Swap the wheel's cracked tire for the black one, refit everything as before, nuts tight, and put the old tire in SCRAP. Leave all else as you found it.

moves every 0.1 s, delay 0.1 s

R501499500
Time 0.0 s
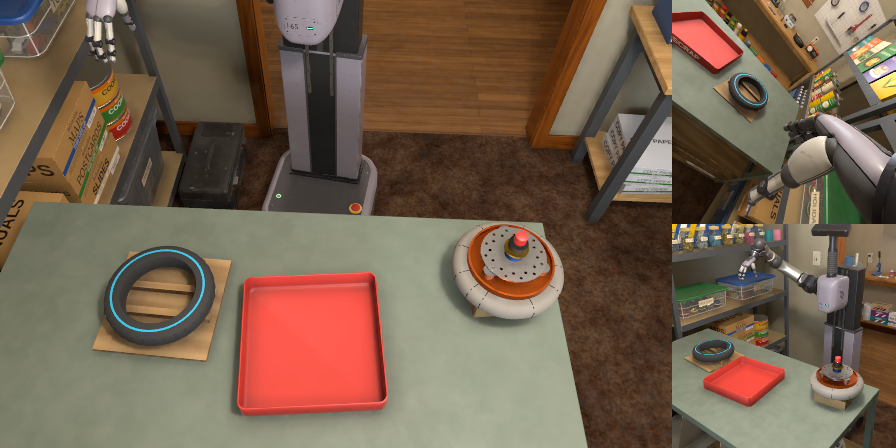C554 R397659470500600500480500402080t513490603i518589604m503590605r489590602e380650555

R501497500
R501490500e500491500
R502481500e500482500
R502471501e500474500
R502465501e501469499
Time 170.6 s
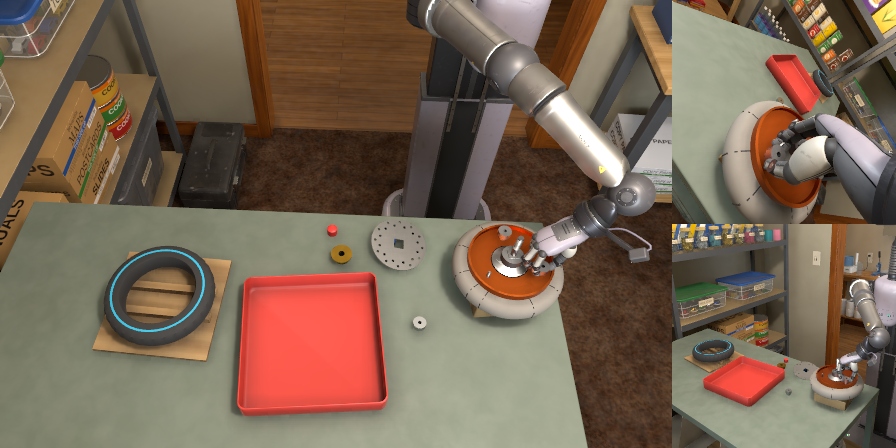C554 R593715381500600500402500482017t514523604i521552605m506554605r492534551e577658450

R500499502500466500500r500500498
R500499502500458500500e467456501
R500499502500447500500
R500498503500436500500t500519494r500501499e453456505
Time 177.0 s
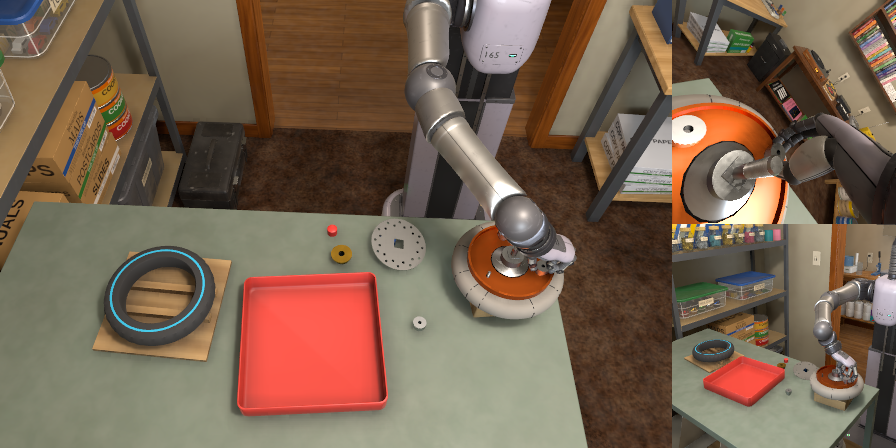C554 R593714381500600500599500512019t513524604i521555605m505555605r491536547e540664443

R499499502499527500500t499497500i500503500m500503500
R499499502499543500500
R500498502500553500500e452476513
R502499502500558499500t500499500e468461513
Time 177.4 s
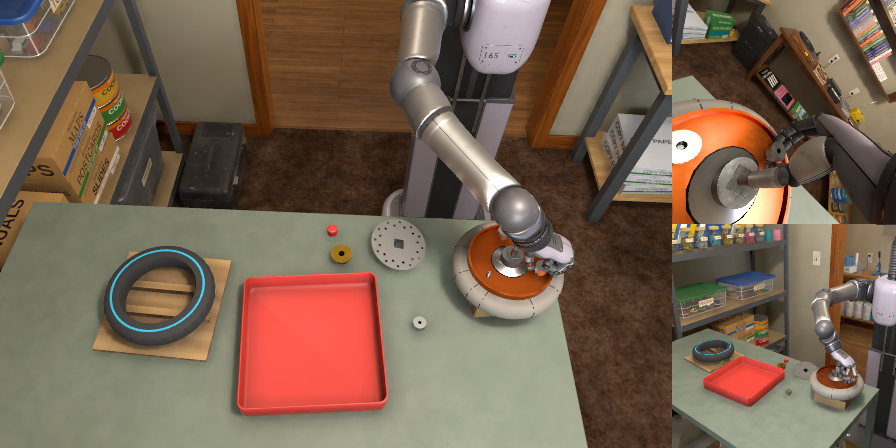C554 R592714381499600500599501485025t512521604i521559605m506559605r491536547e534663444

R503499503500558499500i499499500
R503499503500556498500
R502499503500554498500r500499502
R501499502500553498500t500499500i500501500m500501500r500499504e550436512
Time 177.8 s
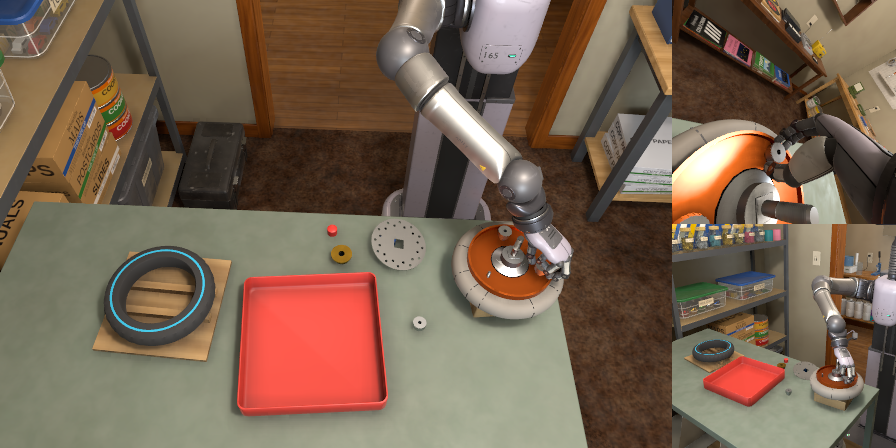C554 R593715381499600500572501430025t512521604i520558605m505559605r491536547e527649448

R500499501500556499500r500499504e564444514
R499498500499561500500t500499501r500499505
R498498499499567500500r500499504
R499497499498571500500r500499504e566494508
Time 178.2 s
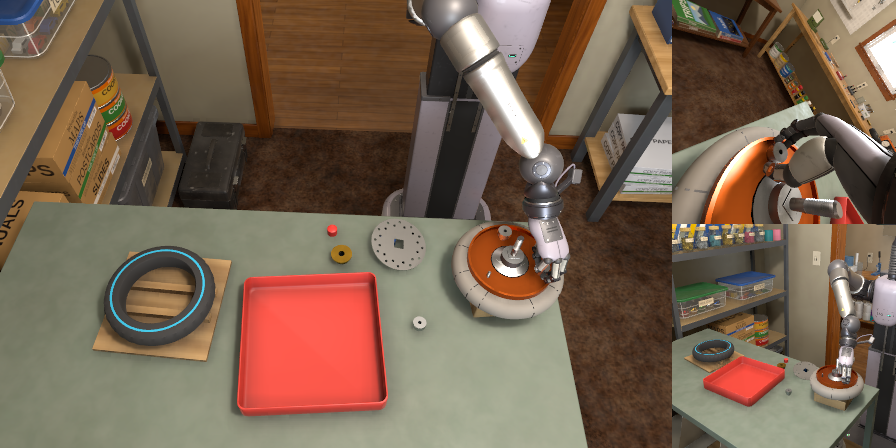C554 R593715382500600502519502402028t512519604i520559605m505560605r491534552e545631452

R500497499498573500500
R502498500499574500500e542530493
R502500501499572500500t500506500i500496500m500495500e532545486
R503500502500567500500e524555484
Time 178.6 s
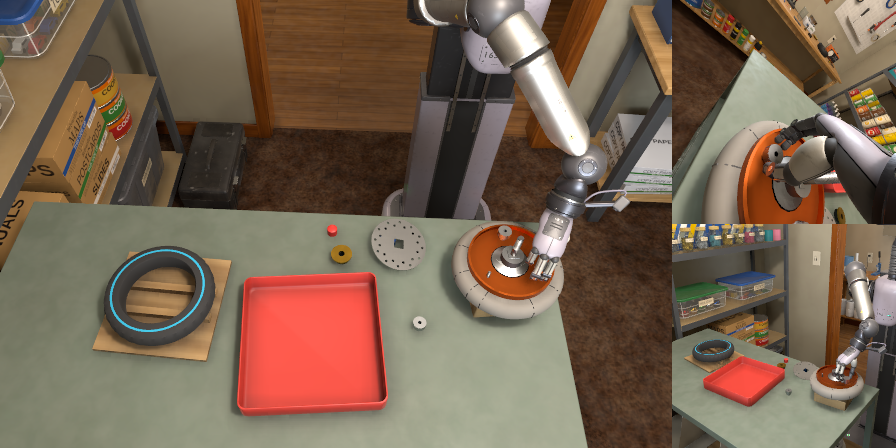C554 R593714381500600500444500417027t512519605i520559605m505560605r491534555e564631453

R500500502500562500500t500501500i500496500m500495500
R499500503501550500500t501502499i500499500m500499500
R500500504500534500500t502510497i499497499m500496498r500500499
R500500503500518500500t503518495i499494498m499494497r500500497
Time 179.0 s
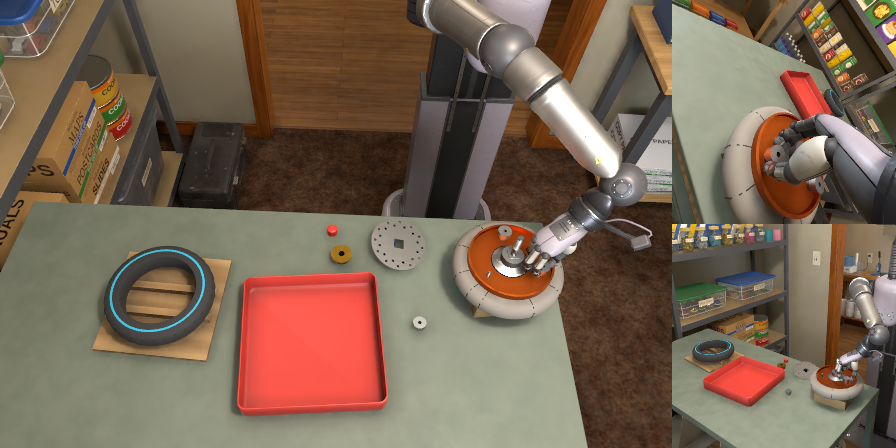C554 R593714381500600500405500468021t512522605i520555605m506556606r491534555e572648449

R500499502t502515496
hold
Rm500494498r500500498
Rr500500498
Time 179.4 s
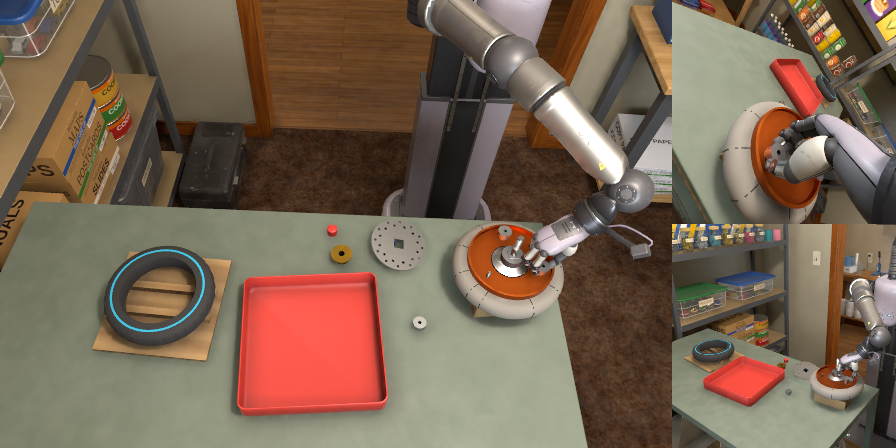C554 R594714381500600500403500478018t512524604i520555605m505555605r491534552e576654449

Rr500500498
Rr500501498
R499499501500492500500
R499499501500477500500t501513496r500501498e481470499
R499498501500463500500
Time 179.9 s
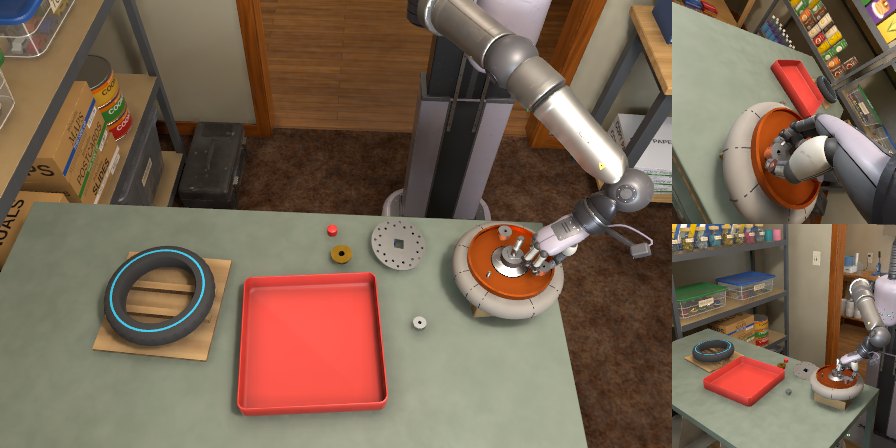C554 R593714381500600500403500474018t512524604i520555605m505555605r491535549e575654449

R499498501500449500500t501515496m500494498r500501498
R499498502500440500500t501517495i499493498m500493498e458452505
R499499502500433500500t501519494i499492498m500492497r500501499
R499499502500429500500
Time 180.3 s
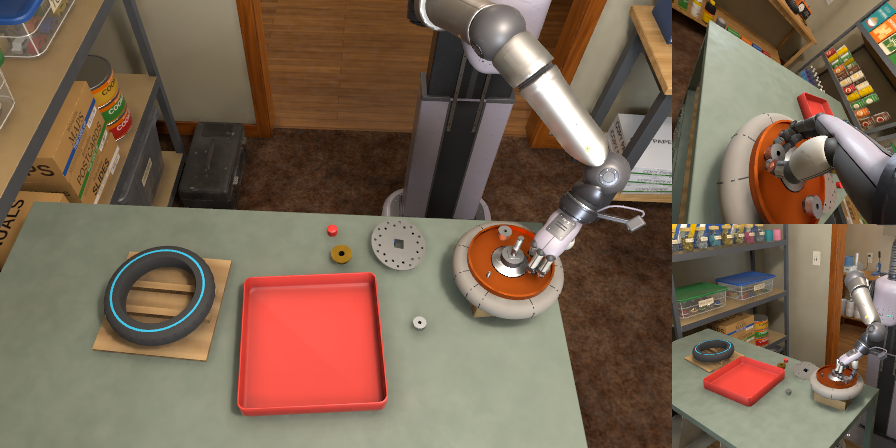C554 R593714381500600500430500429018t512524604i520554605m505554605r491536547e566640450

R499499502500428500500m500493497e444480504
R499499502500427500500
R499499502500432500500
R500499502500437499500
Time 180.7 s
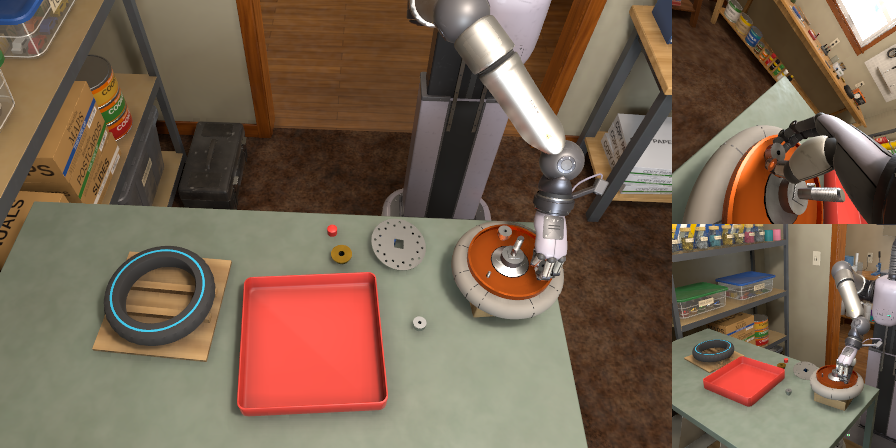C554 R593714381500600501500501400017t512525604i520555605m505555605r491536547e550632451

R500499501499443499500e443537493
R499499500499446499500
R499499500499447499500
R498499500499446499500
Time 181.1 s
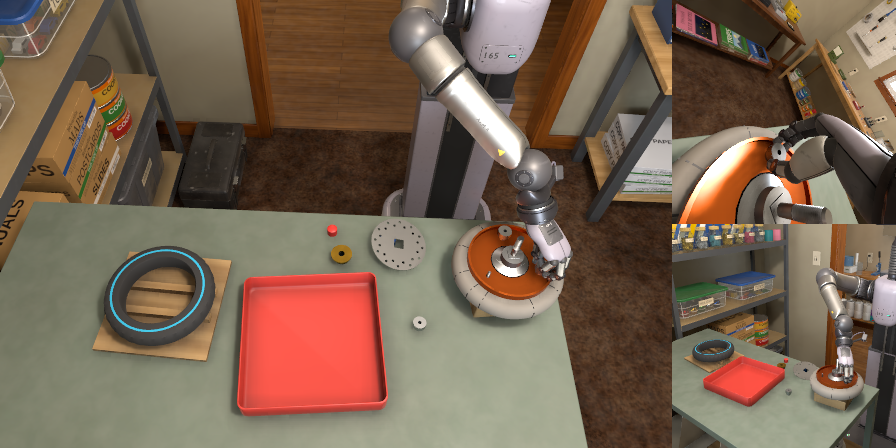C554 R593714382499600501559501419017t511526604i520555605m505556605r491536547e532640449

R499499499499443499500
R499499499499439499500
R499499499499435499500
R500490501499447498500
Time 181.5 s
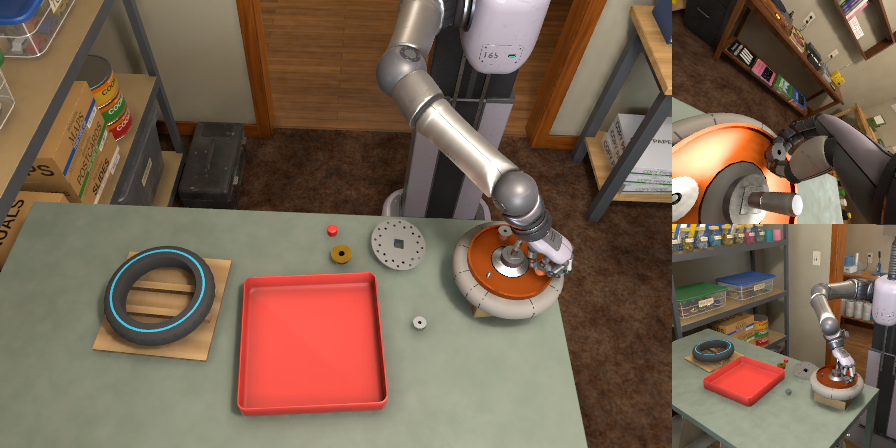C554 R593714381499600501594502467017t511526604i520555605m505556605r491536547e527657446

R501478502499466498500t503517494i498490497m500490496
R501475502
R500481502t502513496i498492497m500492497
Rt502511497i499493498m500493498
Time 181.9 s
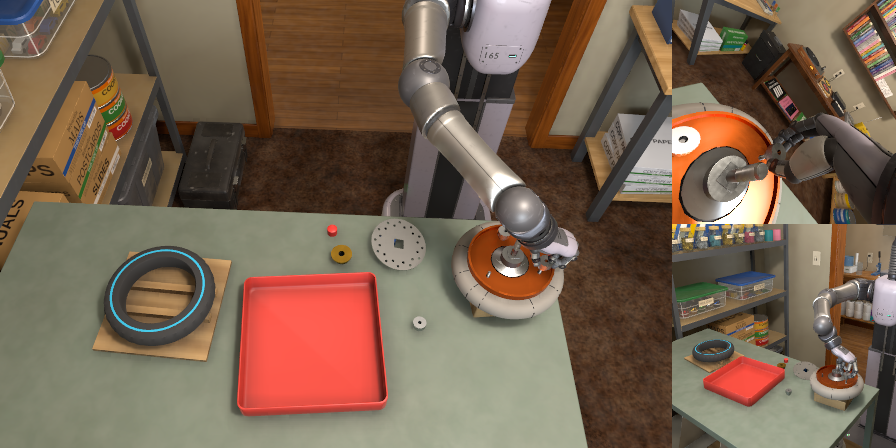C554 R593709381501600500600499505017t511525604i520555605m505556605r491536547e537662444

Ri499494498
Rm500494498
hold
Re500505499
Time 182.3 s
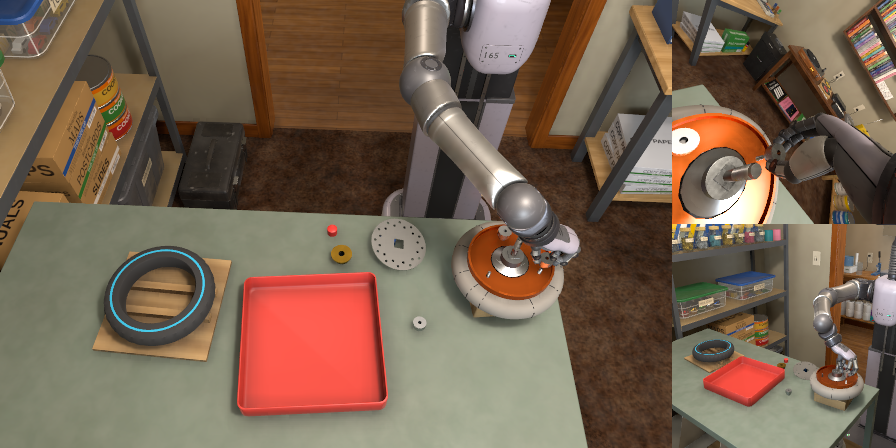C554 R593708381500600500600500505018t512525604i520555605m505555605r491536547e538661444

R500491501500508501500
R499479501500520500500
R495467501500531500500
R491462502500537500500
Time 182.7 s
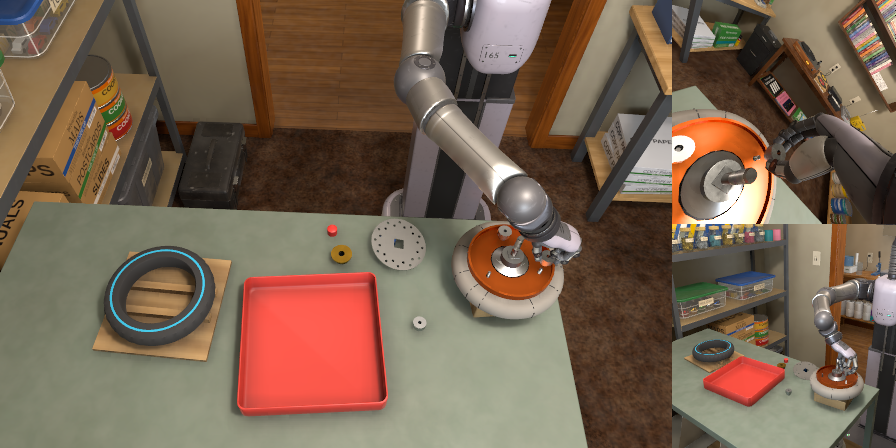C554 R592704381500600500600500494018t512525604i520555605m505555605r491536547e535660444

R485464502500538499500t502514496i499493498m500493497
R480472502500537499500t502516495i498492498m500492497
R473483501500537499500t502518494i498491497m500491496
R466494501500539500500
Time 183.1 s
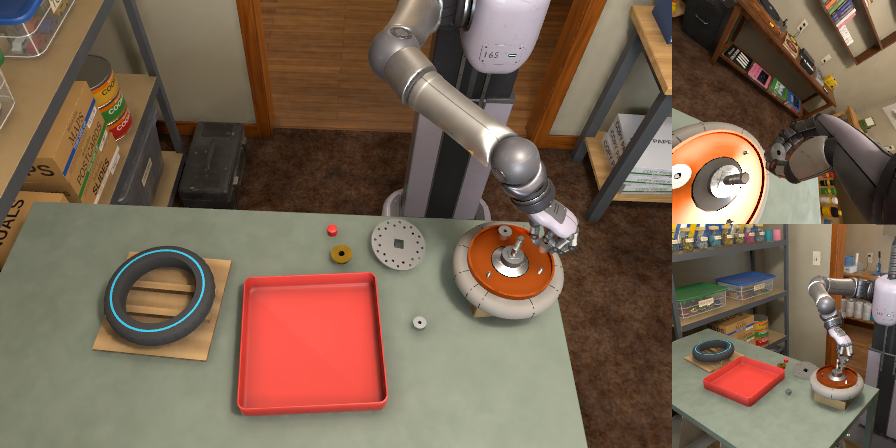C554 R587694381500600500589500455017t512525604i520555605m505555605r491536547e524650449

R460506501500544500500e473474523
R455517501500549500500m500492497e479473522
R453526501500554499500e489472519
R453532501500557499500e500473513
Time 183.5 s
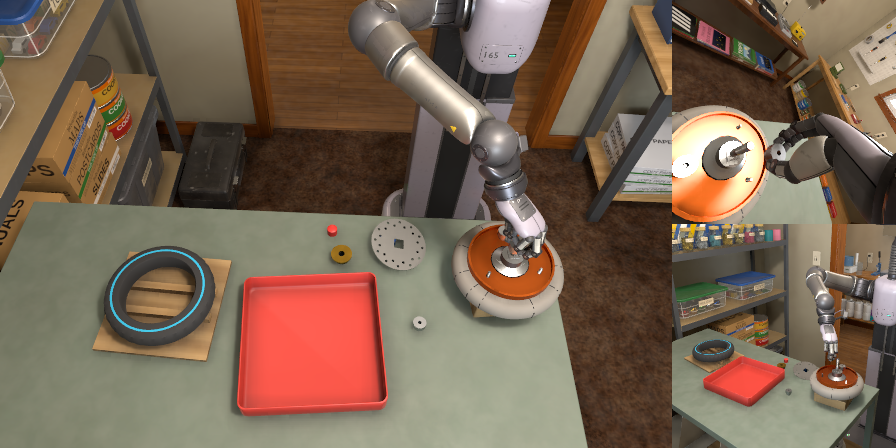C554 R574696381499600500558501419017t512525604i519554605m505555605r491536547e515641456

R455536501500559499500e509479506
R456538500500560500500e515488497
R458540499499560500500e519498490
R458542499499560500500e522506485
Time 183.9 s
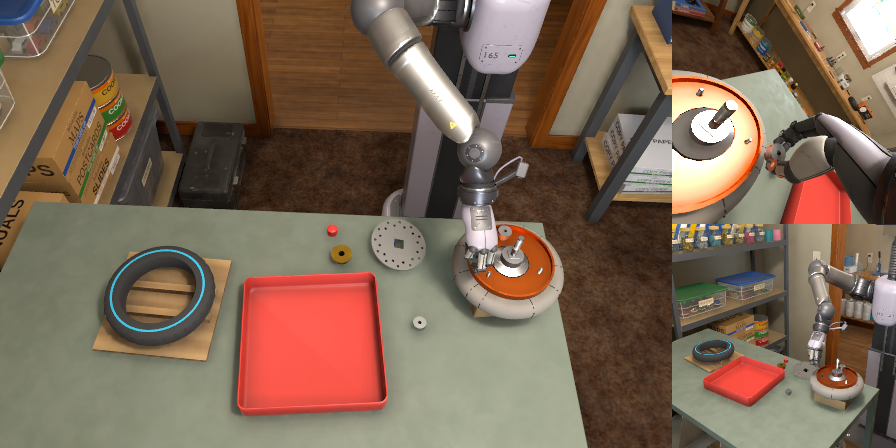C554 R560708381500600501499501400017t511525604i519554605m505555605r491536547e516634459

R460544499499560501500e524516481
R461545500499560501500e525525478
R464546500499559501500e526533476
R467546500499558501500e525540477
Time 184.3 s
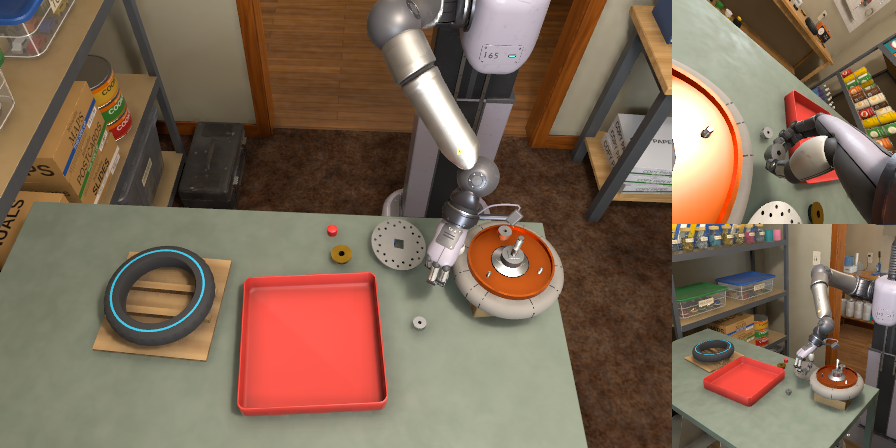C554 R547722380501600501438501421017t511525604i519554605m505555605r491536547e523638453

R473542501499551501500
R481536502499541501500
R489527502500527500500
R495520502t502516495i499492498
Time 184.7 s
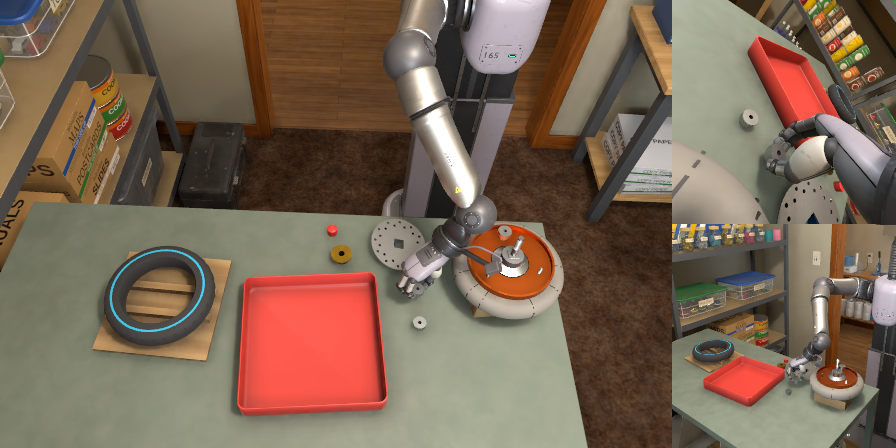C554 R538736380500600500407500464017t511525604i519554605m505555605r491536547e530650447

R498512501500506500500t501507498i500496499m500496499
R500506501t500499500i500501500m500501500
Rt500498500i500502500m500502500
Rt500498500i499503500m500503500
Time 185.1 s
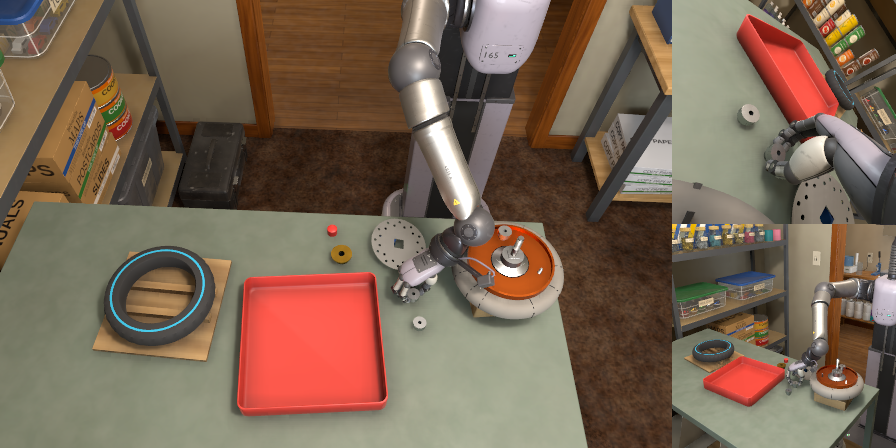C554 R537740380500600500404500472020t511523604i520555605m505556605r491536547e533655445

Rt500498500i500503500m500503500
Rt500498500i500502500
Rt501497500m500501500r500499503
Rr500498505
Rr500498506
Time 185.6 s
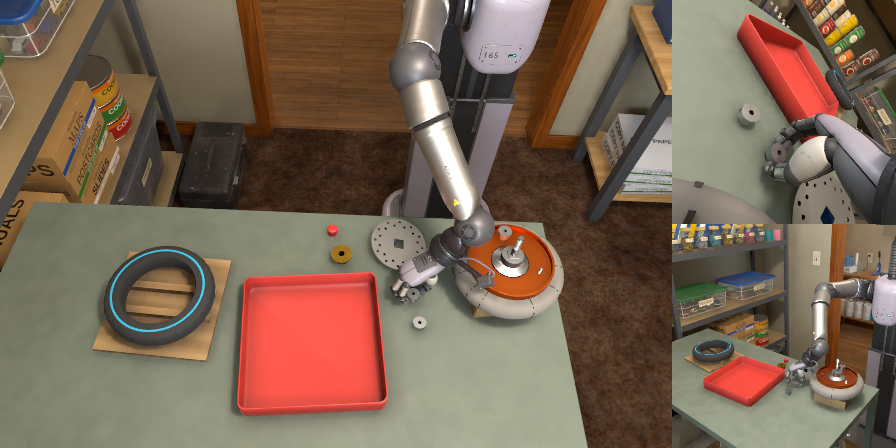C554 R537740380500600500404500472026t511520604i520559605m505559605r491536548e533655445

hold
Ri500501500r500500503
Rr500500502
hold
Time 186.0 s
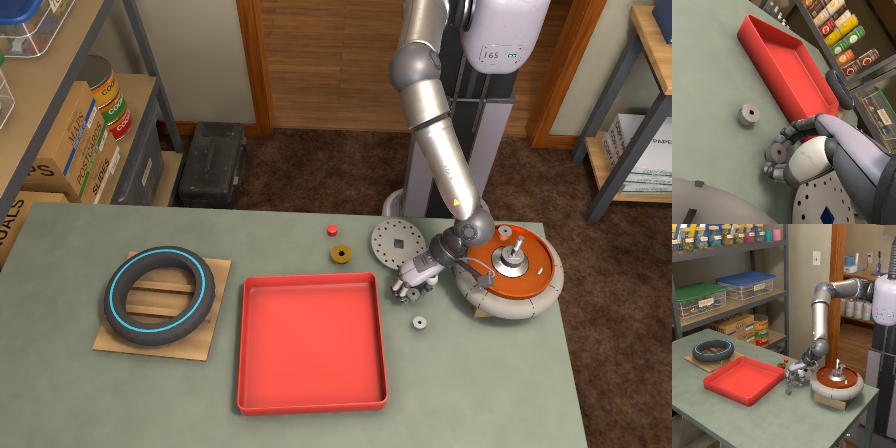C554 R537740380500600500404500472028t512519604i520559605m505559605r491534554e533655445

hold
R502484501m500501500
R503469502500501500500
R507455504500502500500e494473507
R512450507500503500500r500500501
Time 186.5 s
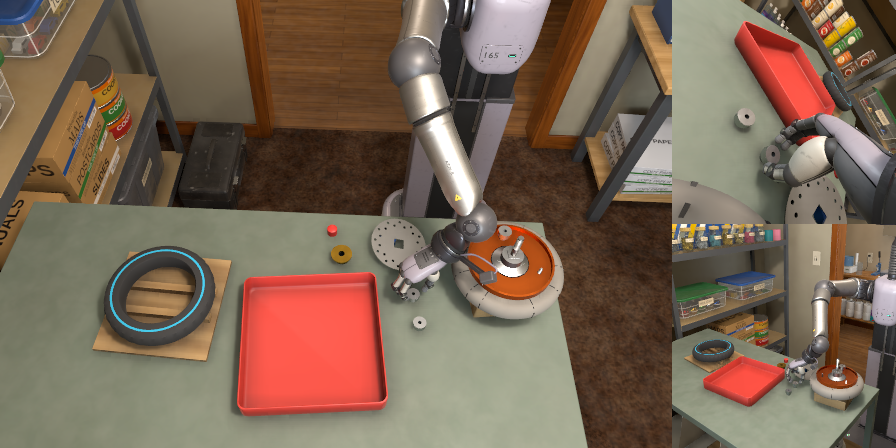C554 R537735380500600500404500473028t512519604i520560605m505560605r491534555e532653446

R521450511500503500500
R530452515500504500500
R541455520500504501500
R551458525500504501500e518474506
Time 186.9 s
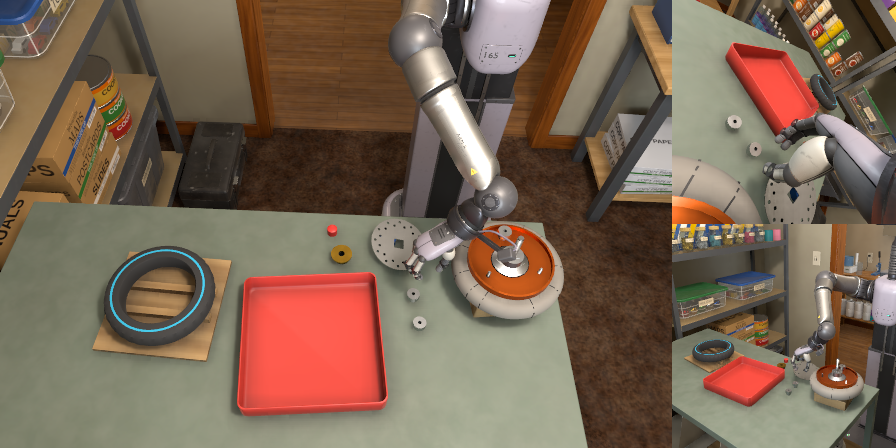C554 R544720384501600500403501476028t512519604i520560605m505560605r491534556e532643448

R560462530500505500500e523477505
R566467533500505500500e529481504
R568475534500505500500e534486502
R566483533501505500500e536491501
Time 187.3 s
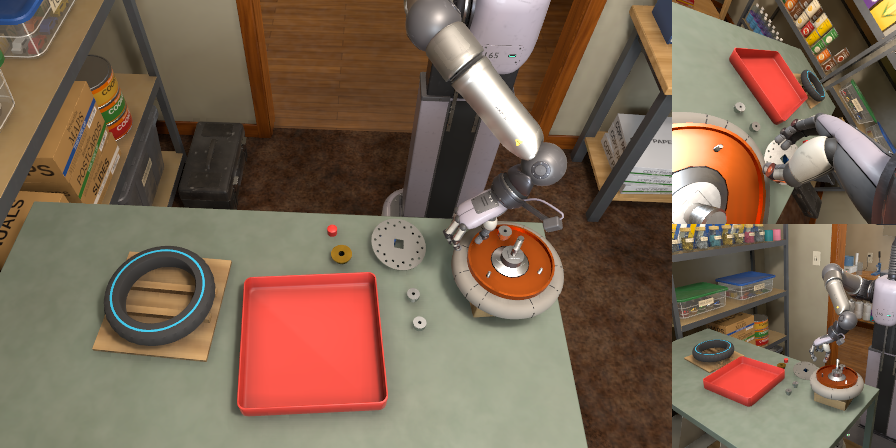C554 R562708392500600499402500481028t512519604i520560605m505560605r491534556e539635450

R553492526501504500500e531497500
R538501519e523502499
R521506511500502500500
R510509506
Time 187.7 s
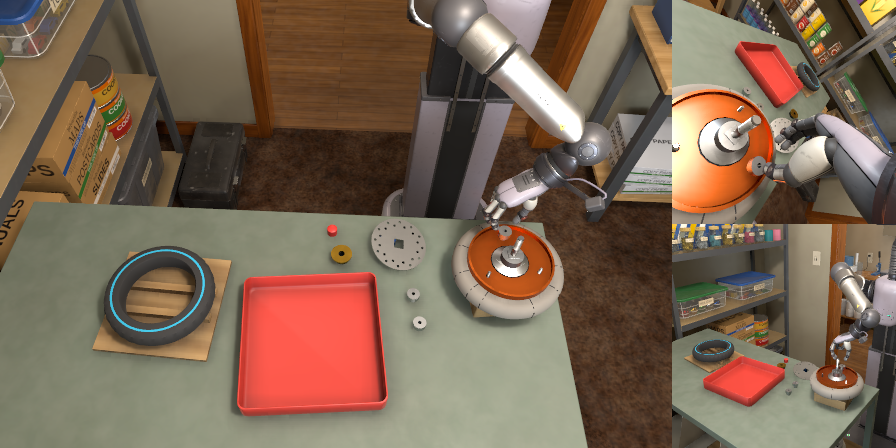C554 R578706400500600500401500485028t512519604i520560605m505560605r491534556e549633450

R503508502
R501506501
hold
hold
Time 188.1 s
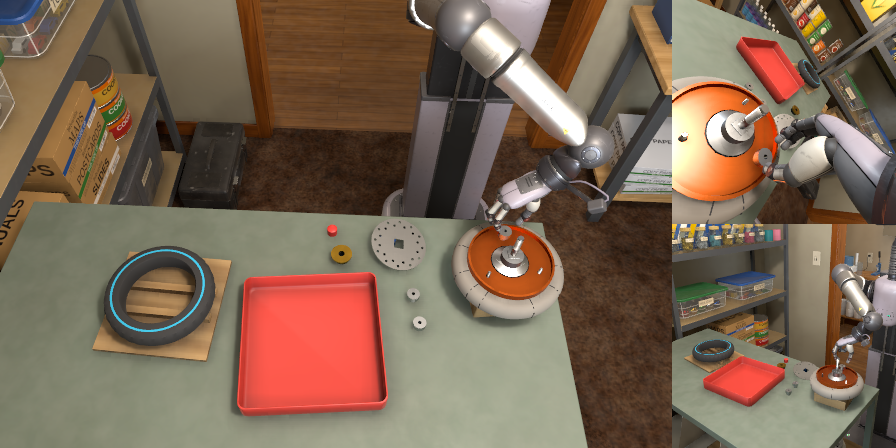C554 R580708401500600500401500486028t512519604i520560605m505560605r491534556e551634450

hold
hold
R501512501
R501523500t501504500i500497500m500496500
R501524500t501505500m500495500
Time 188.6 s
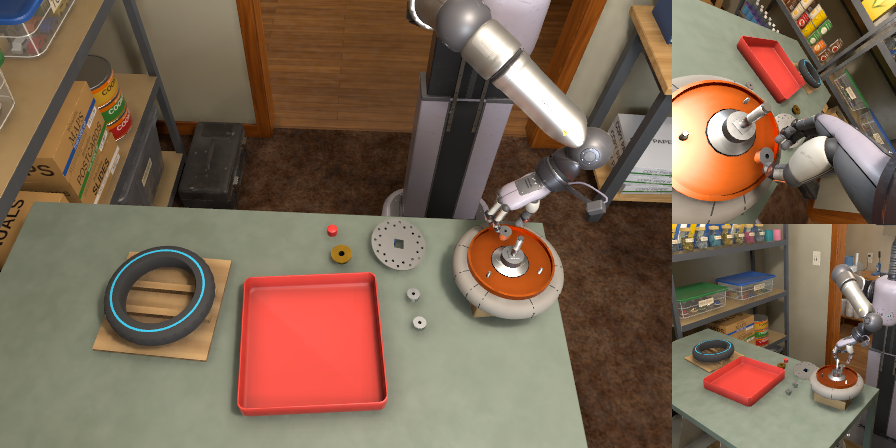C554 R580710401500600500401500486028t512519604i520560605m505560605r491534556e551635450

R501515500i500496500m500495500
Rt500504500i500497500m500496500
Rt500499500i500496500m500501500
Rt500505499i500499500m500497499
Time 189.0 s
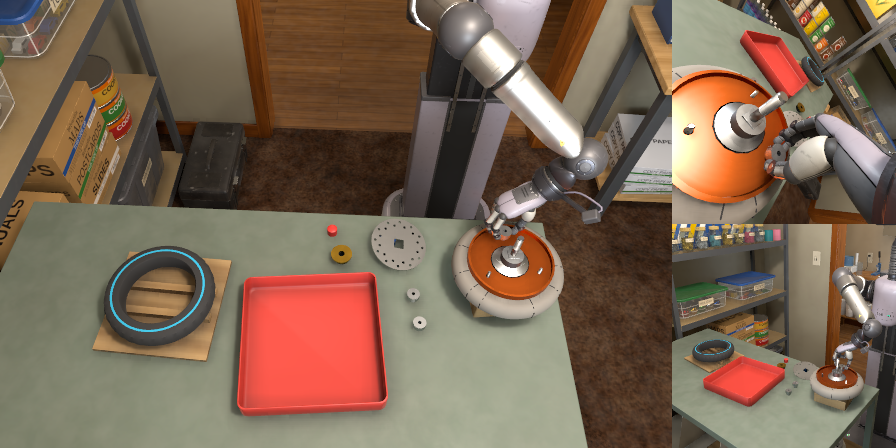C554 R580715401500600500401500486021t513523605i520556605m505556605r491534556e552638448

Rt501517495i499494498m499492497r500500498
Rt503527490i498489497m499487495
Ri498489496r500500497
Rt503525489i498488496m500486494
Rt503528488i498486495m500485493r500500498
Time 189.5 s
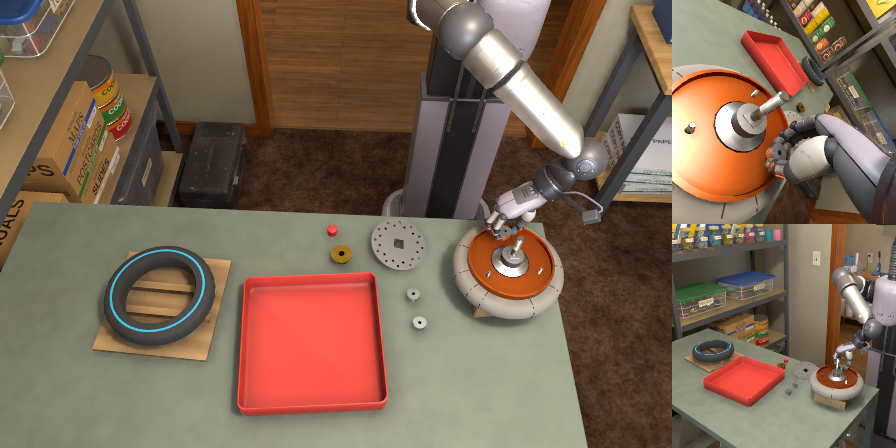C554 R580715401500600500401500486017t513525604i520554605m505555605r491534553e552638448

Rm500484493r500500498
Rr500500498
Rr500500498
Rt500522491i499491497m499488495r500501498
R500499501500498500500t500519493i499492498m499490496r500501498
R500499501500490500500r500501498e493497501
R500499501500480500500t500518494r500501498
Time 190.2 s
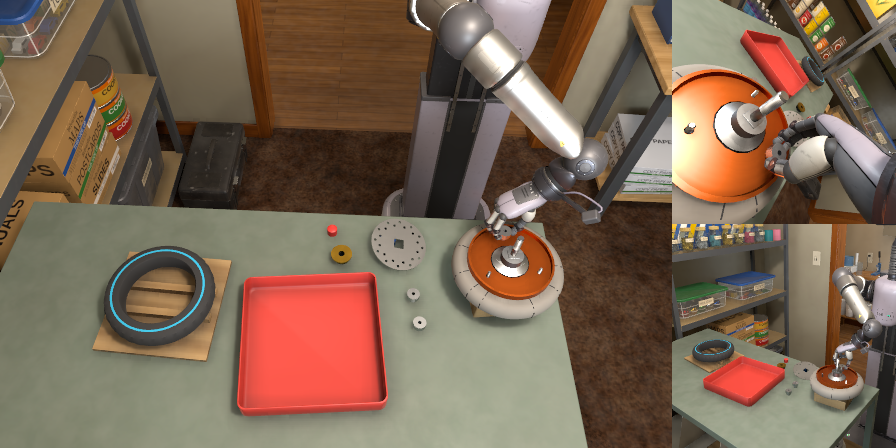C554 R580715401500600500401500486017t514525604i520554605m506555605r491535549e552638448

R500499501500469500500
R500500501500461500500e479484507
R500500501500451500500
R500500501500444500500t500520493e464483511
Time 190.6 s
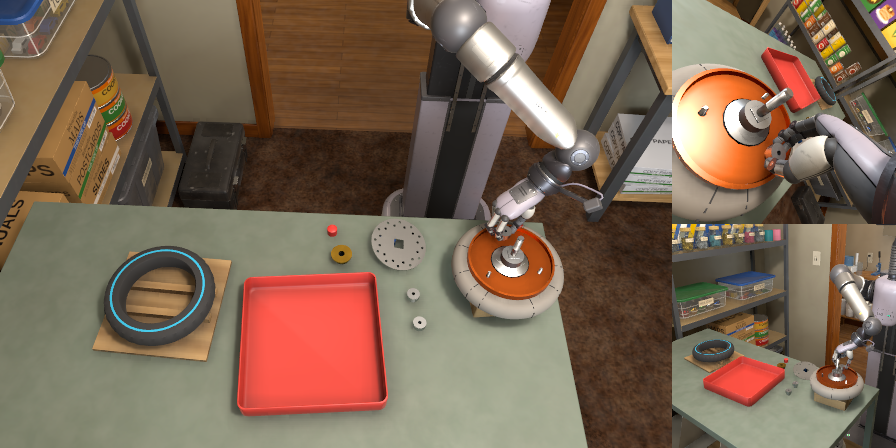C554 R580715401500600500409500459017t514524604i520554605m505554605r491536547e548634450

R500499501500438500500
R500499501500435500500t500524491i498490497m499489496
R500500501500434500500t501527489i498488496m499488495e451495516
R500500501500437500500t501528488m500487494
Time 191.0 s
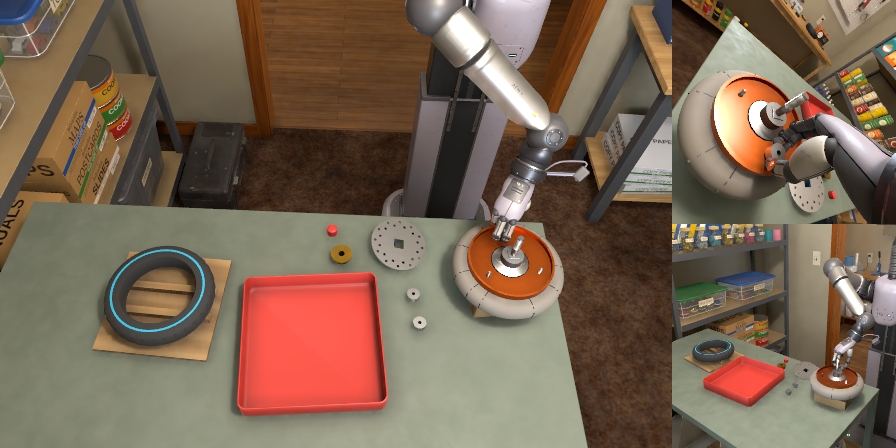C554 R580715401500600500451500413017t514524604i520554605m505554605r491536547e537629453

R500499501499454500500t501527489m500488495
Rt500526489
hold
R501500500500497500500t500524490i498489496m500488495
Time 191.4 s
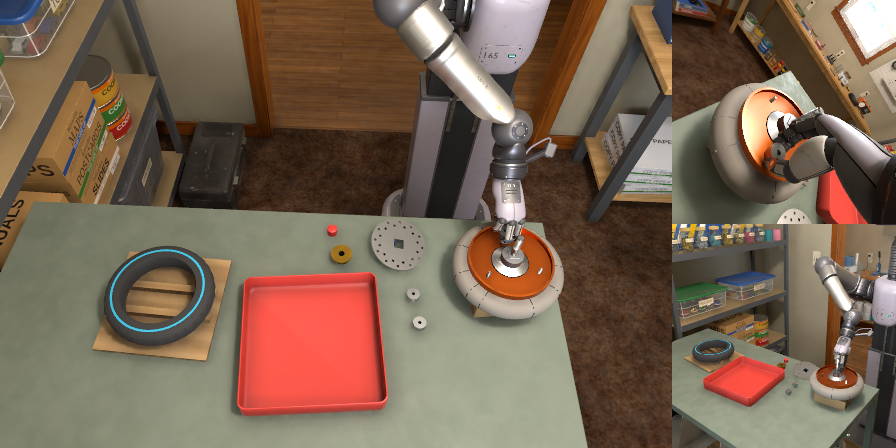C554 R580715401500600500504500400016t514525604i520554605m505554605r491536547e525629457

Rt500523491m500489495
hold
Rt499522491
hold
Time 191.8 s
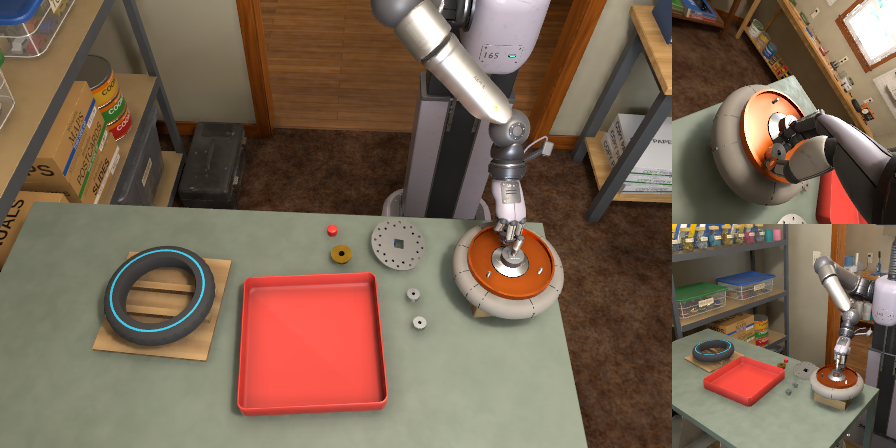C554 R580715401500600500507500400016t513525604i520554605m504554605r491536547e524629458

hold
Rt500524490
hold
R501500500t500526489i498488496m500488495
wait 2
R500501500500478500500t500524490i499489496m501489495
R500501500501457500500t500522492i499490497m501489496
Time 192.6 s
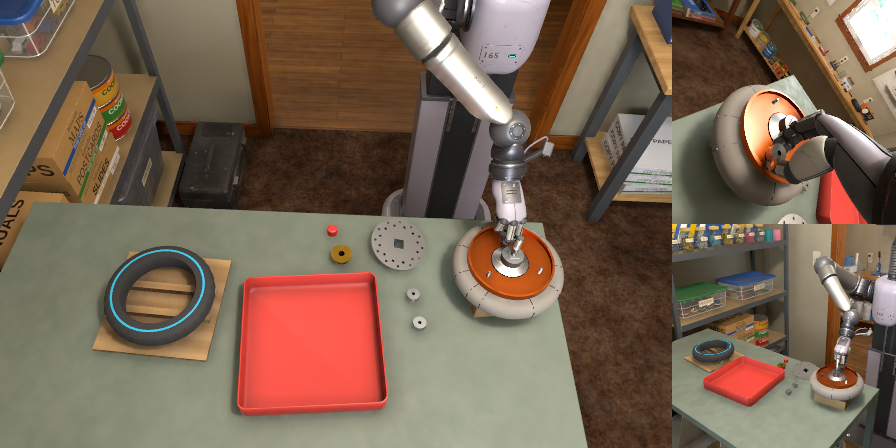C554 R580715401500600500507500400016t512525604i520554605m504554605r491536547e524629457

R500501500501449500500t500521492m501490496e488494509
R500500500500454500500t500520493i498491497
R501500499499461499500t500519493
R501500499498463499500i498491497m499490496
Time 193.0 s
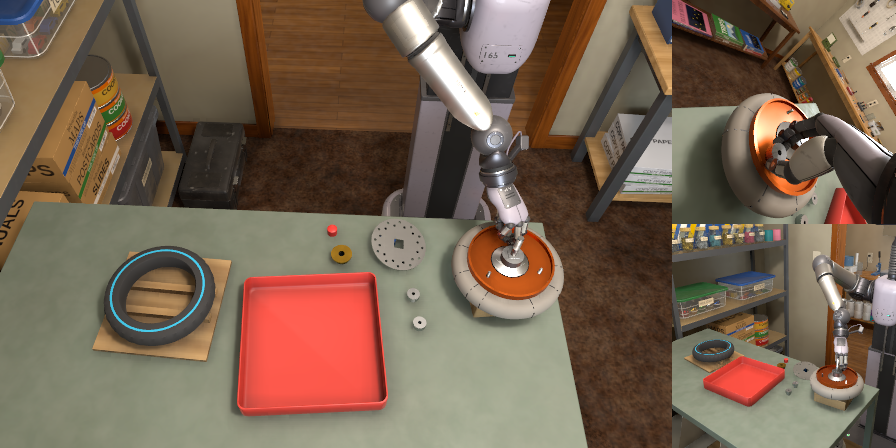C554 R580715401499600502549502413017t512525604i520554605m506555605r491536547e521628460

R501500499499462499500t501519493
R500500499499457499500i499493498
R500500499500451500500m500491497
R500500499500445499500
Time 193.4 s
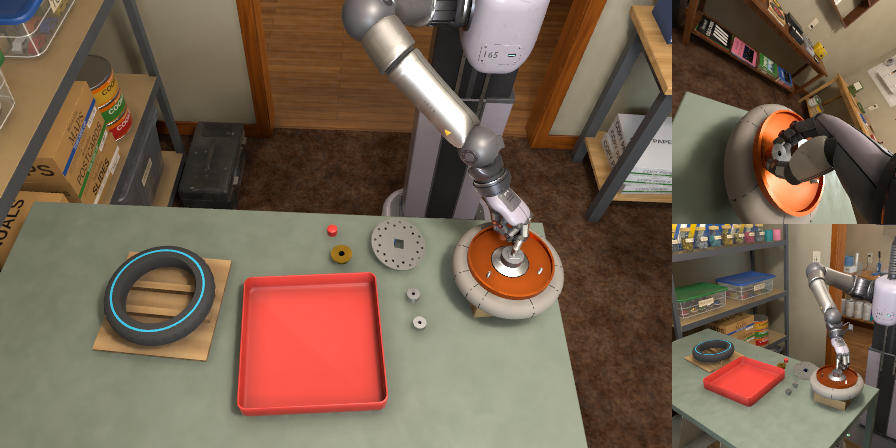C554 R580715401499600500580501440017t512524604i520554605m505554605r491536547e511640459

R500500499500438499500
R500500499500432498500
R501500499500428498500e542534471
R501500499501426498500
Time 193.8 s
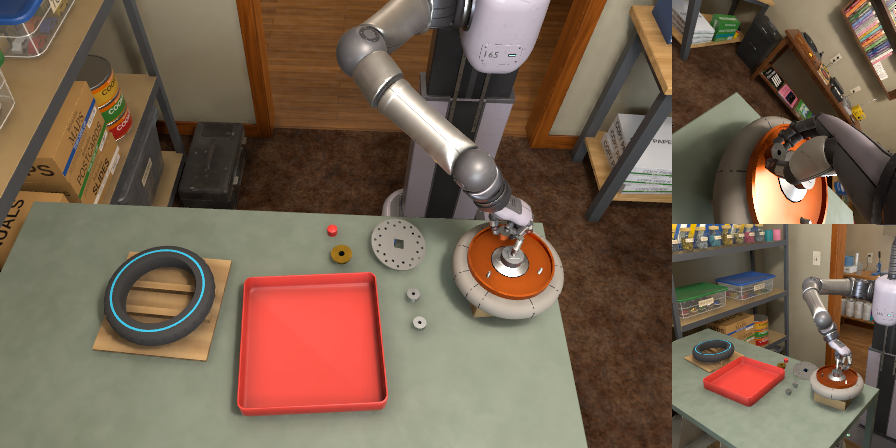C554 R579715401498600500600502498017t513525604i520554605m505554605r491536547e511655454

R501500499501425499500t500518494i498491497
R502500500501432499500
R502500500501452499500e553499486
Re535488493
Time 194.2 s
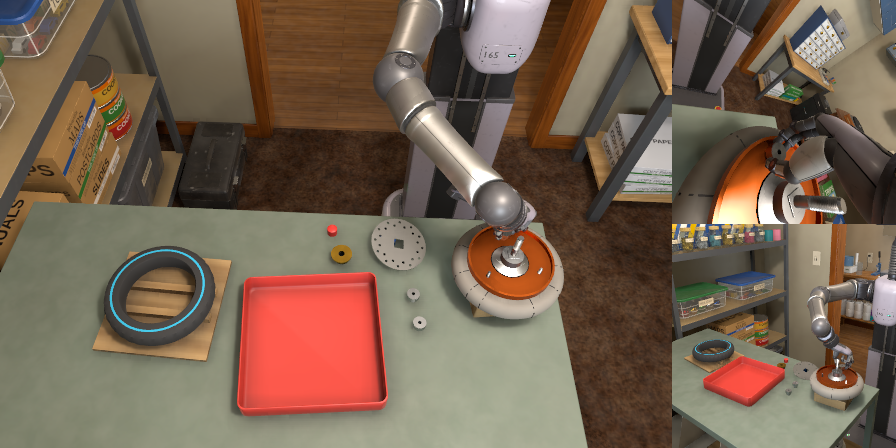C554 R579715401500600499572501569017t513525604i520555605m505555605r491536547e529662446

R501500500500489500500e521481497
Re516478499
Re515478500
Re517479500
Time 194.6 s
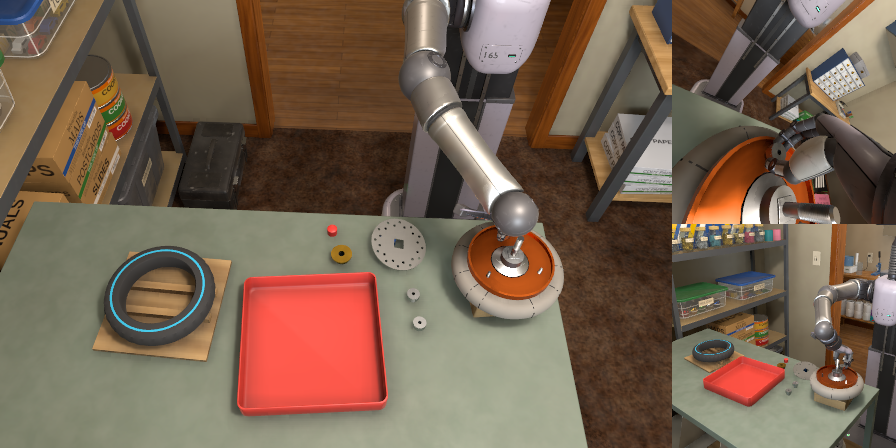C554 R579715401501600500554500584017t513525604i520555605m505554605r491536547e538657444

R501500500e517480501
Re519481502
Re520484501
Re522486502
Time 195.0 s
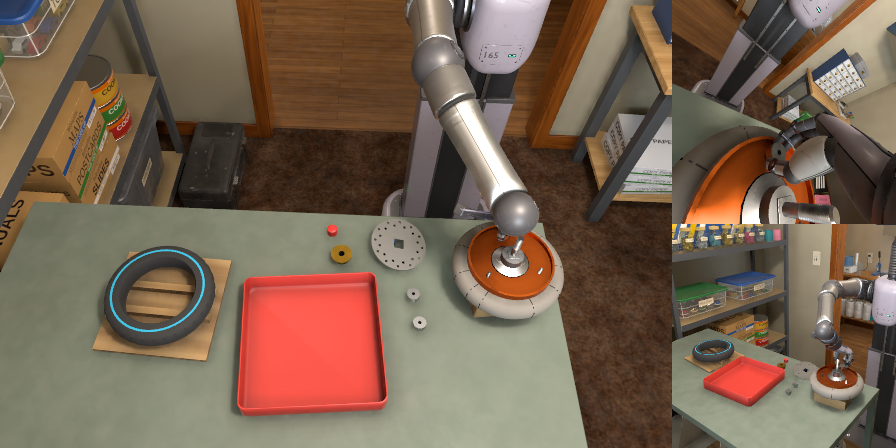C554 R579715401500600500554500584017t513525604i520555605m505554605r491536547e543651444

Re523487503
Re525489503
R501500500500499500500t499509498i499495499m500495499
R501500500500497500500t500499500i500499500m500499500
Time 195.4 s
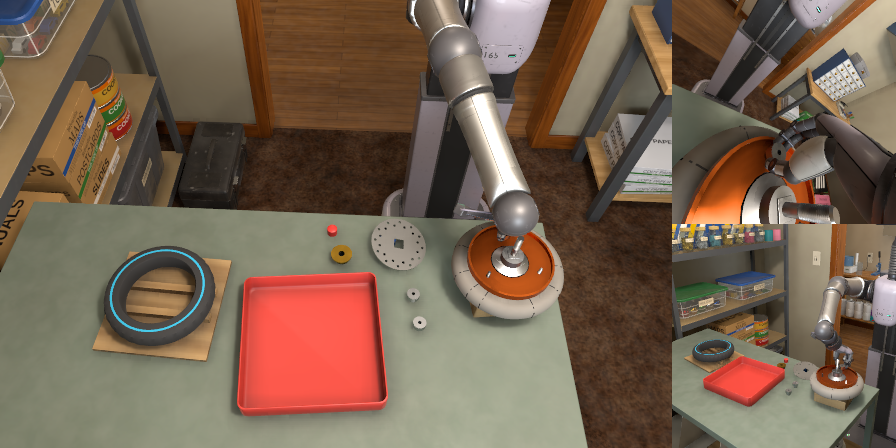C554 R579715401500600500554500584017t513525604i520555605m505554605r491536547e550646445

R501500500500509500500t500499500i500502500m500501500e503492503
R501500500500532500500t500498500i500503500m500503500
R500500500500554500500t500498500i500503500m500504500
R500499501500568500500
